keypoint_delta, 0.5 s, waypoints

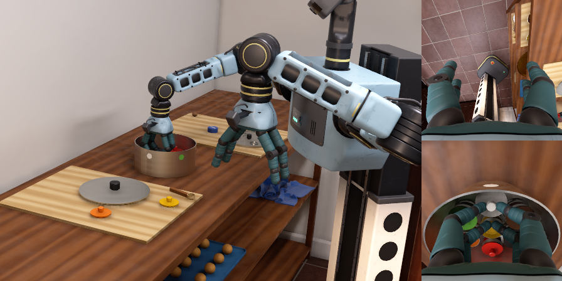R -124 702 2000, 0 100 0, -90 0 44, 13, tips 19 -15 129, 19 14 130, -19 7 127, -19 -8 127. L 104 429 1193, 1 100 0, -83 0 56, 112, tips 19 66 131, 19 -66 131, -19 -66 131, -19 66 131. Base. Camera 1536, 2 30 95, 100 -6 0

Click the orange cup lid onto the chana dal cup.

R494439482516501494486501508t500491501i500508501m500514503r500486503 L501499501499501499499501499 B500500500
